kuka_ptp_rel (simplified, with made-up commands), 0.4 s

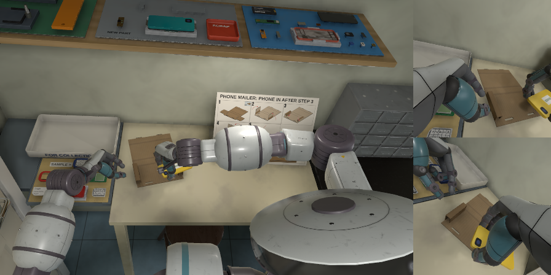R joints 104 9 -99 101 45 -68 74, 626 260 80, -1 0 -100, 87 49 -1, 53, tips 22 21 153, 30 94 155, 6 95 155. L joints 9 51 15 111 75 -51 34, 617 427 74, 17 -68 -71, -96 -27 2, 9, tips 22 -37 153, 24 -79 155, 9 -54 93. Torso joints 490. Base. Camera -101 236 1122, 65 -10 -75, -2 -99 11

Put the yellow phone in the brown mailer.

R: PTP_REL {A1 -1.41, A2 -7.02, A3 0.75, A4 -7.92, A5 -0.98, A6 -4.29, A7 5.80}
R: GRIP(38.0)
L: PTP_REL {A1 -0.06, A2 -0.08, A3 -0.14, A4 -0.11, A5 -0.07, A6 0.04, A7 -0.08}
L: GRIP(8.7)
SET_torso({t1 1.1})
